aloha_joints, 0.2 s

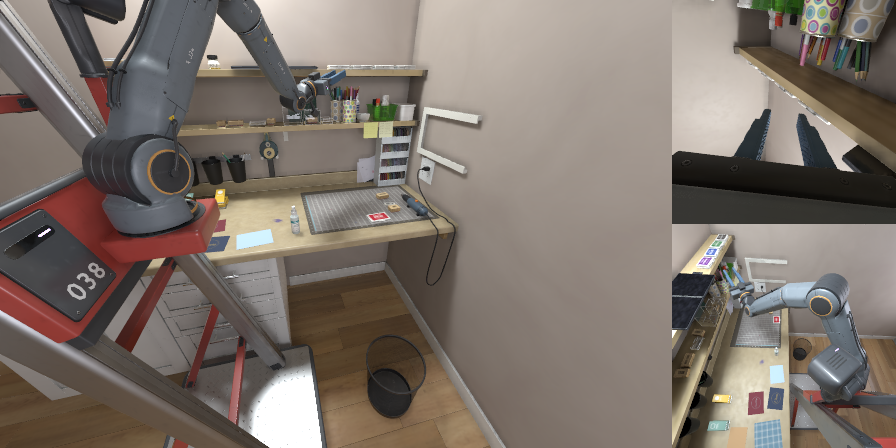R joints -58 32 100 23 -63 -16, 539 660 1381, 77 57 30, -60 80 3, 42. Torso joints 737. Camera 262 -495 1351, 19 84 -51, 97 -22 -1
[-1.012, 0.561, 1.749, 0.402, -1.105, -0.278, 0.33, 0.737]

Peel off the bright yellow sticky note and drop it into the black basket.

[-0.983, 0.674, 1.613, 0.392, -1.169, -0.490, 0.33, 0.737]
